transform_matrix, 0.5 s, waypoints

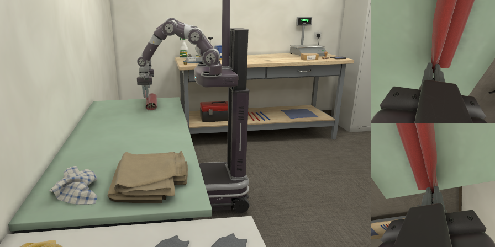R 487 -113 255, 1 0 -100, 100 4 1, 8. L 485 117 245, -1 0 -100, -100 -4 1, 8. Base. Camera 301 2228 759, -3 -95 -32, -100 4 -2
right matrix: -0.044 0.999 0.008 0.487 0.999 0.044 0.001 -0.113 0.000 0.008 -1.000 0.255; gripper: 0.008
left matrix: 0.037 -0.999 -0.015 0.485 -0.999 -0.037 0.004 0.117 -0.004 0.014 -1.000 0.245; gripper: 0.008
base: 0.000 0.000 0.000

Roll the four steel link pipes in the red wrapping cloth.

right matrix: -0.044 0.999 0.007 0.464 0.999 0.044 0.001 -0.115 0.000 0.007 -1.000 0.249; gripper: 0.007
left matrix: 0.037 -0.999 -0.015 0.465 -0.999 -0.037 0.004 0.116 -0.004 0.014 -1.000 0.241
